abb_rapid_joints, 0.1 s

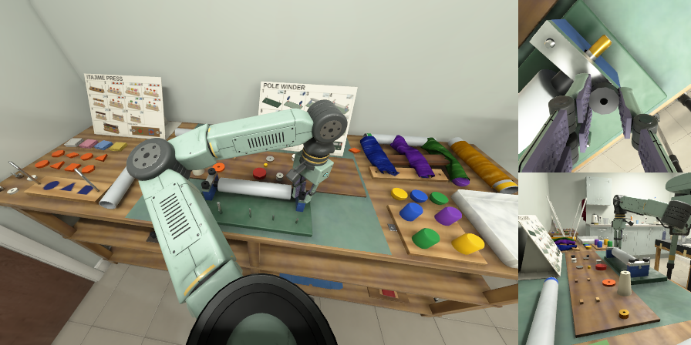R joints -44 97 71 126 73 101 146, 572 -124 104, 0 0 -100, -77 -64 0, 24. Torso joints 618. Base. Head 2 45. Camera 237 2 530, 71 2 -71, 3 -100 0
MoveAbsJ [-44.0,97.5,71.3,125.6,72.7,100.6,145.9], vmax, fine, tool0;
g_MoveTo 23.9;
Set_torso [617.8];
Set_base [0.0,0.0,0.0];
Set_head [1.8,45.0];

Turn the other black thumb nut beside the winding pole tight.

MoveAbsJ [-43.3,95.6,70.4,125.4,73.7,102.6,161.0], vmax, fine, tool0;
g_MoveTo 36.1;
Set_base [0.0,0.2,0.0];
